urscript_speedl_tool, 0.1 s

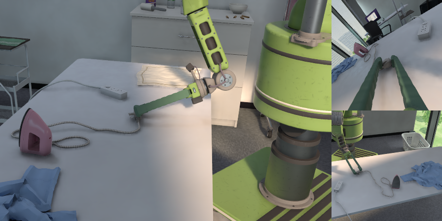R -60 551 1219, -92 35 -17, -1 41 91, 37. Camera 587, 2 41 91, 100 -5 0

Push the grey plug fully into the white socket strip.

speedl(in_tool([0.003, 0.009, -0.003, 0.00, 0.00, 0.00]), a=5)
rq_move(253)
